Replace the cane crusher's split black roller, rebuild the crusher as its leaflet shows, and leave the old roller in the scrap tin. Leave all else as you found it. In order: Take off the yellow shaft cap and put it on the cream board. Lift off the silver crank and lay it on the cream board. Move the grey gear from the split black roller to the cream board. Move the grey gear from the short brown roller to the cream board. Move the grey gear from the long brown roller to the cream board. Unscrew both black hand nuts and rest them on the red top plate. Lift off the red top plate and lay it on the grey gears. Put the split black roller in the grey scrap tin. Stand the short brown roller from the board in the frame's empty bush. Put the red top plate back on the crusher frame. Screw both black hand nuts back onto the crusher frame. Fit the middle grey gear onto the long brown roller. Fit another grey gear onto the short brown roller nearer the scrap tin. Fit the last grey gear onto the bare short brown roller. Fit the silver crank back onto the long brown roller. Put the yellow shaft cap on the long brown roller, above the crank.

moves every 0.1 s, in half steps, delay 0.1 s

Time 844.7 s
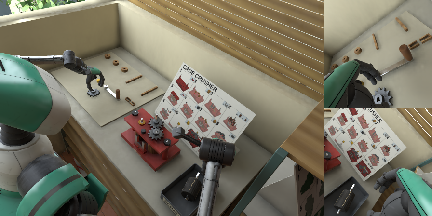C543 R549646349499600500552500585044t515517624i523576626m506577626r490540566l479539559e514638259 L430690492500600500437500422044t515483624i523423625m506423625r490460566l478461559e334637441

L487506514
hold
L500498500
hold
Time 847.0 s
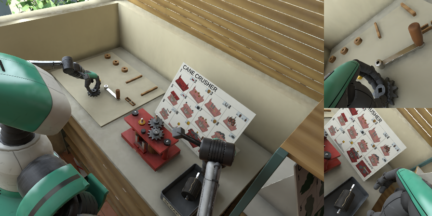C543 R549646349499600500552500585044t515517624i523576626m506577626r490540566l479539559e514638259 L425701497501600500439500421019t516469624i524434625m506437624r490458558l478459553e334639441

L500486500i499505499r500499498
L500472500l500500499
L500458500t501486496i499507499m499508497
L500458500t501484495i499508498m499509496
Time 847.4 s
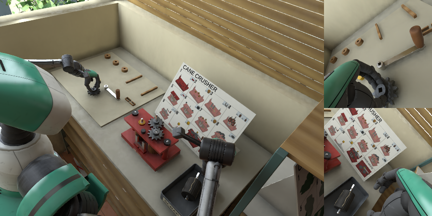C543 R549646349499600500552500585044t515517624i523576626m506577626r490540566l479539559e514638259 L425698497501600499439500421018t515469624i524434625m506437624r490457556l478458551e333639441

L500474500t501482494i499509497m499510496
hold
Lt501481494i498510497m500510496
hold
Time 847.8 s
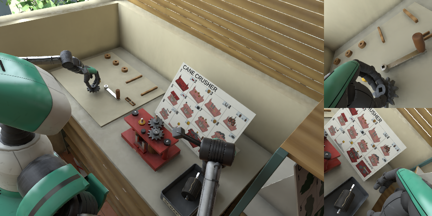C543 R549646349499600500552500585044t515517624i523576626m506577626r490540566l479539559e514638259 L425694497501600499439500421017t515468624i524434625m505438624r490457556l478458551e333638440

L503496496
L512490484
L527484470500504500500
L546474450500506500500
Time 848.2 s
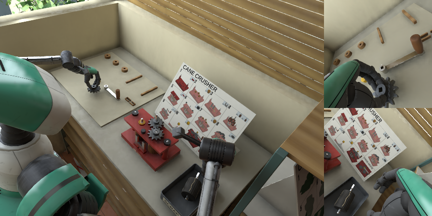C543 R549646349499600500552500585044t515517624i523576626m506577626r490540566l479539559e514638259 L428692494501600499438500421017t515468624i524434625m505438624r490457556l478458551e334638441

L560468434500508500500
L569462425500508500500
L570462424500510500500
L570462424500510500500e545482526
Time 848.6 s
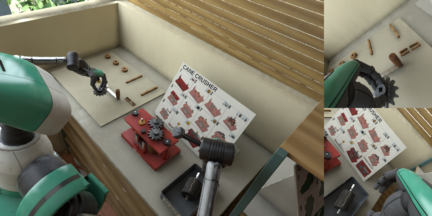C543 R549646349499600500552500585044t515517624i523576626m506577626r490540566l479539559e514638259 L441686480501600500434500425017t515468624i524434625m505438624r490457556l478458551e340637445

L570462424499510498500
L568460423499508498500
L569462422500510500500
L570462424500510500500e570476524
